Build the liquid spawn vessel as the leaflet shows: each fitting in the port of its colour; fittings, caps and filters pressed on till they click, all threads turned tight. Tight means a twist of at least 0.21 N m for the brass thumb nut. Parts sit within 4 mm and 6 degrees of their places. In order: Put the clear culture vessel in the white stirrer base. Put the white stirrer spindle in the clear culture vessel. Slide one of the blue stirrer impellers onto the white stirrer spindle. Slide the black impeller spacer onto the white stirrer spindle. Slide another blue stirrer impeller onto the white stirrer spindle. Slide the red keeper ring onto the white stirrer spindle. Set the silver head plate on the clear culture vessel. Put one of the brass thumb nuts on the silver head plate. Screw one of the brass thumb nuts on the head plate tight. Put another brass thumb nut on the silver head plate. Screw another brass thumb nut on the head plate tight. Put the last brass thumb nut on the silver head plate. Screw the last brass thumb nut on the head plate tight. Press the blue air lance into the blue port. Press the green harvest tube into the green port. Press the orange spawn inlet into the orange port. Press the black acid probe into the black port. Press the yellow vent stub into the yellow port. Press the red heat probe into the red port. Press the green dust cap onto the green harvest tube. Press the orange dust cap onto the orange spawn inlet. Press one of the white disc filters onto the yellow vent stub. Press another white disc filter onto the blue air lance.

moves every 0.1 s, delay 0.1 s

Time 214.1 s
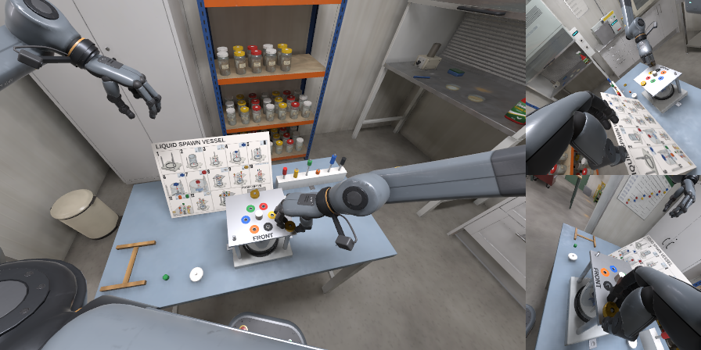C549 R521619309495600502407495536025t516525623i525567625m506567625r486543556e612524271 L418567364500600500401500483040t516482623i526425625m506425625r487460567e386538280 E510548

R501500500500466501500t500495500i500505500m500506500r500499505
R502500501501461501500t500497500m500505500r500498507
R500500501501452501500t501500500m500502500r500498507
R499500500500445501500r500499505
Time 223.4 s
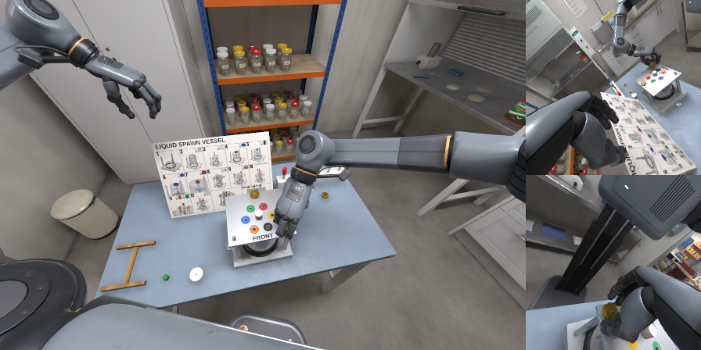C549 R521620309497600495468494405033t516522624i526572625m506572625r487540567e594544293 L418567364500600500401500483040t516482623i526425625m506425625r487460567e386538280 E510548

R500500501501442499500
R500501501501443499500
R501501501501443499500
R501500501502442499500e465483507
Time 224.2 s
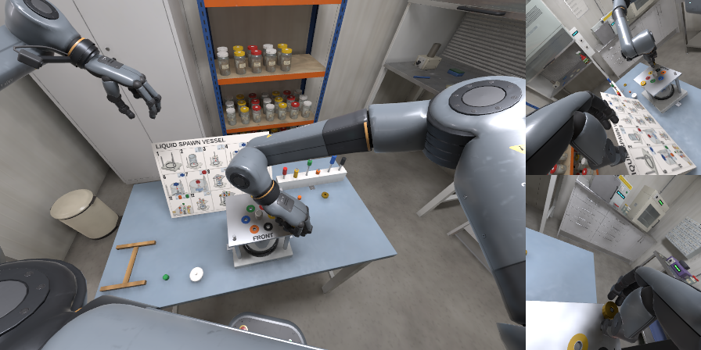C549 R521619310504600498599495484033t516522623i526572625m506572625r487540567e567532300 L418566364500600500401500483040t516482623i526425625m506425625r487460567e386538281 E510548

R501500500501444500500
R500500499501443500500
R500499499501443500500
R501499499500444500500
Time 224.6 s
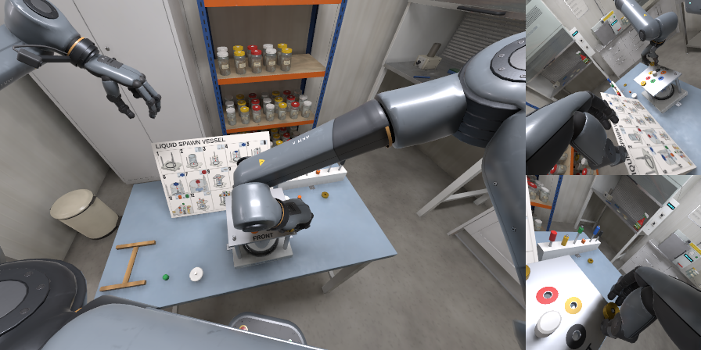C549 R520619310504600504576494565033t516522623i526572625m506572625r487540567e569521296 L418566364500600500401500483040t516482623i526425625m506425625r487460567e386538281 E510548

R501499499500444501500
R501500498500444501500e535476476
R500500498500444501500
R500499499500443501500
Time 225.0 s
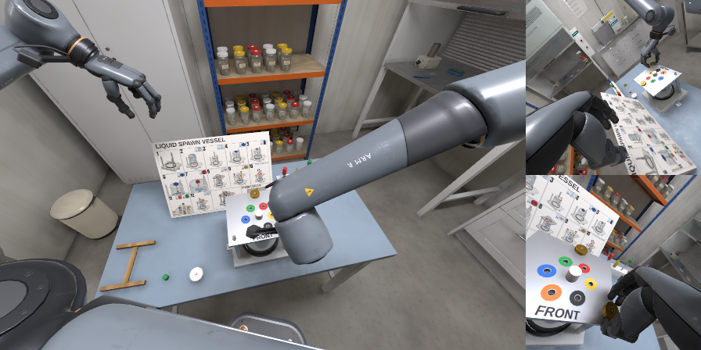C549 R520619310500600506501494600034t516522623i526572625m506572625r487540567e584511287 L418566364500600500401500483040t516482623i526425625m506425625r487460567e386538281 E510548

R501499499500445501500e533482467
R502499499500463501500
R501499500500486500500
R500500502500498500500
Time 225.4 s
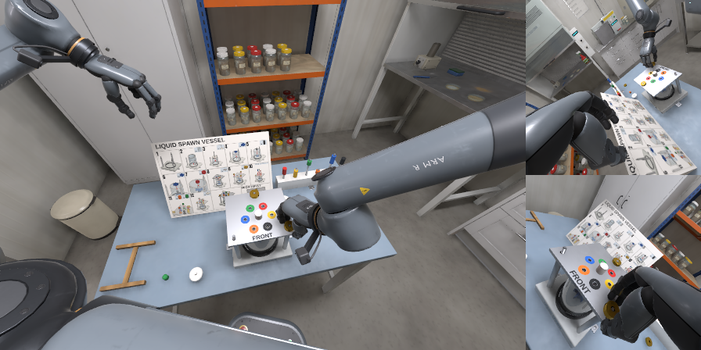C549 R520619309497600505447494585033t516522623i526572625m506572625r487540567e592506277 L418566364500600500401500483040t516482623i526425625m506425625r487460567e386538281 E510548

hold
Rt500501500i500497500m500498500
Rt500505500i499494500m500494500
Ri499494500
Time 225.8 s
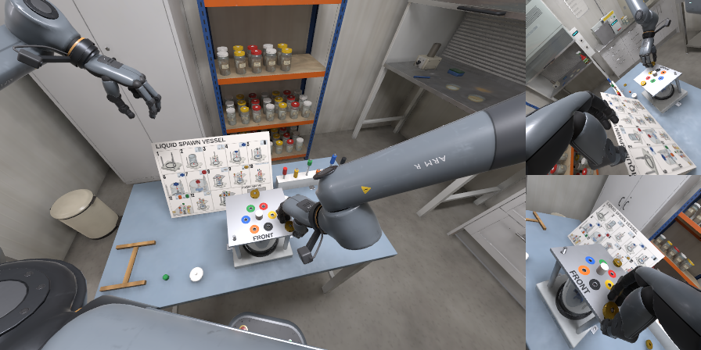C549 R520619309497600505448494585030t516523623i526569625m506569625r487540567e593506277 L418566364500600500401500483040t516482623i526425625m506425625r487460567e386538280 E510548

Rt500504500i499493500m500494500
Rt500504500m500499499
Rt501503500i500497499m500497499
Rt502516496i499492497m500492497r500500498
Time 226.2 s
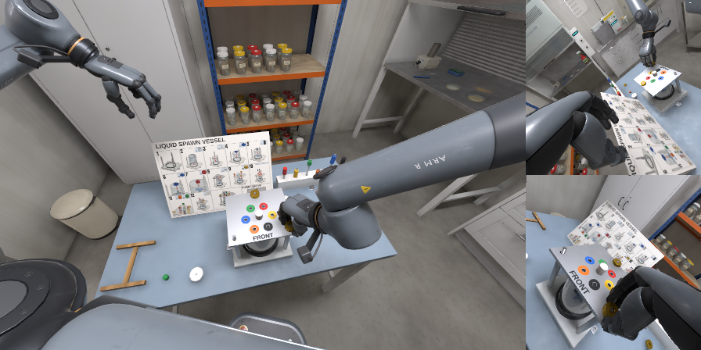C549 R520619309497600505448494585023t517526624i525565625m506566625r487540567e593506277 L418566364500600500401500483040t516482623i526425625m506425625r487460567e386538280 E510548

R500500499500501500500t503527490i499486495m500486494r500500497
R500500500t504532487i499483494m500484493r500500497
Rr500500497
R500500500500501500500i499482494m500483493r500500497
R500500500500504500500r500500497
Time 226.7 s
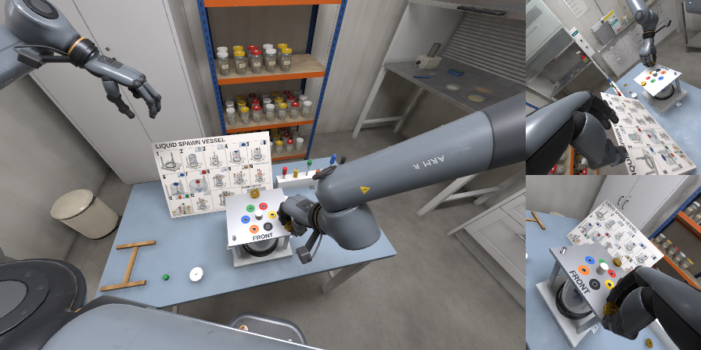C549 R520619309497600505449494586019t517529623i525564625m506565624r487540563e592506278 L418566364500600500401500483040t516482623i526425625m506425625r487460567e386538281 E510548

R500500500500508500500r500500497
R500500501500517500500
R500500501500527500500t504531487r500501497
R500500501500539499500
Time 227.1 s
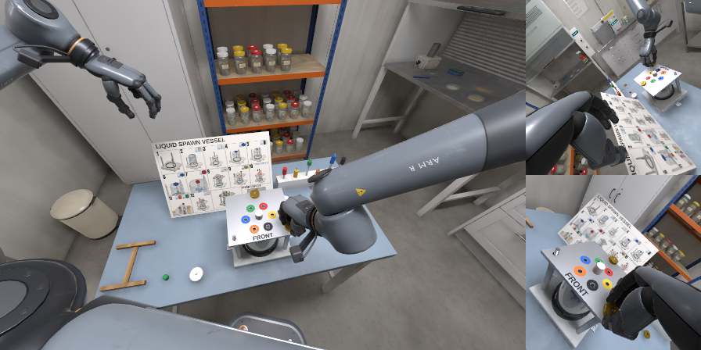C549 R520619310498600505467494594019t517528623i525564625m506565625r487540559e590510282 L418566364500600500401500483040t516482623i526425625m506425625r487460567e386538281 E510548

R500500502500549499500e465515529
R501501502500554499500r500501499
R501501502500554499500
R501500502500555499500
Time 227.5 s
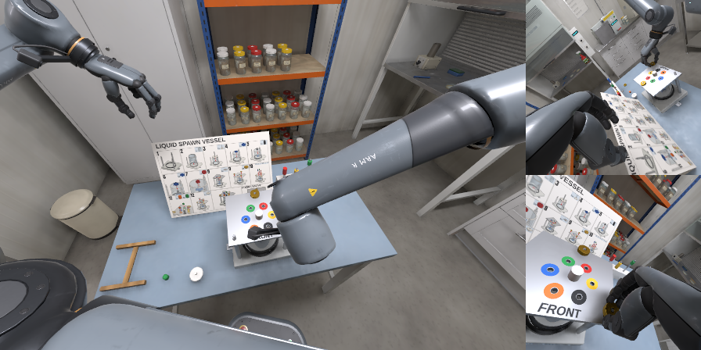C549 R520619310501600505538495592019t516528623i525563625m506565625r487542557e576518293 L418566364500600500401500483040t516482623i526425625m506425625r487460567e386538281 E510548

R502500501500555499500
R502501501500555499500
R502501501500555499500e487523510
R502500500500554499500e491516506
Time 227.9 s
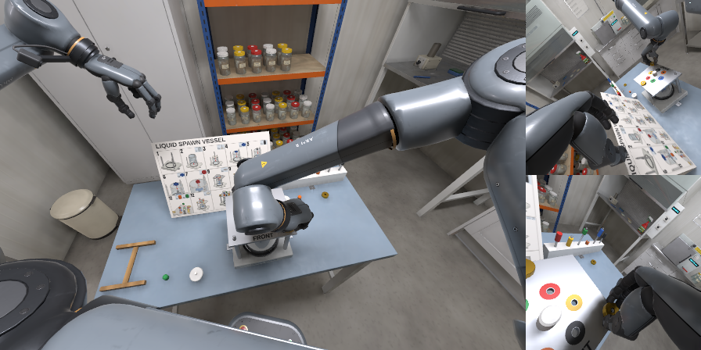C549 R521619310505600502594495533019t516528623i525563625m506565625r487542557e567529299 L418566364500600500401500483040t516482623i526425625m506425625r487460567e386537280 E510548

R502500500500555499500e495512504
R502500500500554500500
R502500499500555500500
R502500498500555500500e522516499
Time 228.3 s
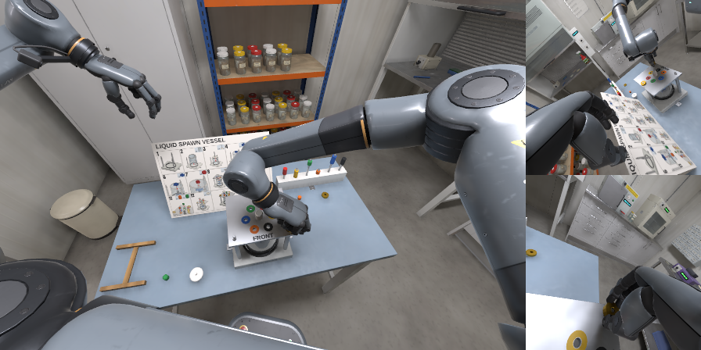C549 R521619310505600497588495452019t516528623i525563625m506565625r487542557e569536300 L418567364500600500401500483040t516482623i526425625m506425625r487460567e386538280 E510548

R501500498500554500500
R501500498500554500500
R501500498500555500500
R500500497500555499500
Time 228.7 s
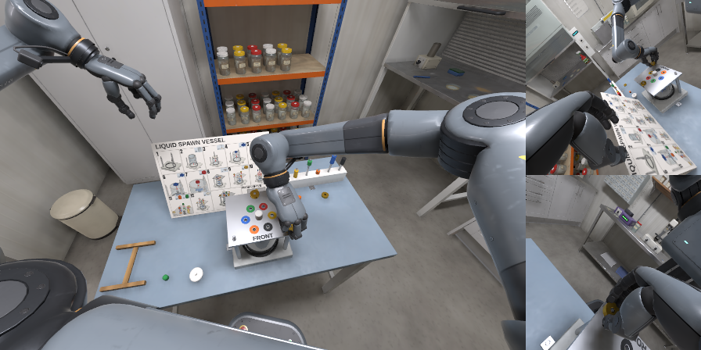C549 R521620310501600495523495403019t516528623i525563625m506565625r487542557e582541298 L418567364500600500401500483040t516482623i526425625m506425625r487460567e386538280 E510548

R500500497500554500500
R500500497500554500500
R499500498499555500500
R499500498499555500500
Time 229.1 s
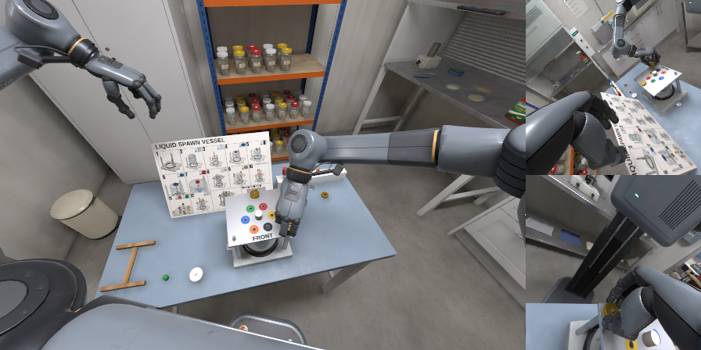C549 R521620309497600496444495417019t516528623i525563625m506565625r487542557e601543287 L418567364500600500401500483040t516482623i526425625m506425625r487460567e386538280 E510548

R499500498500555500500
R499500498500555500500
R499500498500554500500e520476469
R499500499500546500500
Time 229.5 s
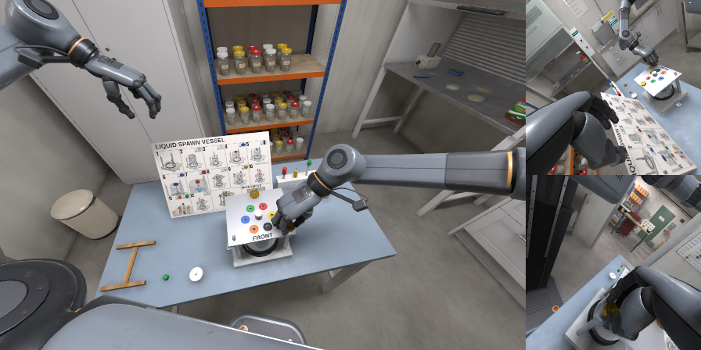C549 R521620309495600499401494487019t516528623i525563625m506565625r487542557e614536273 L418566364500600500401500483040t516482623i526425625m506425625r487460567e386538281 E510548

R499500499500537499500
R499501499500532499500
R500500500500526499500
R501500500501514499500
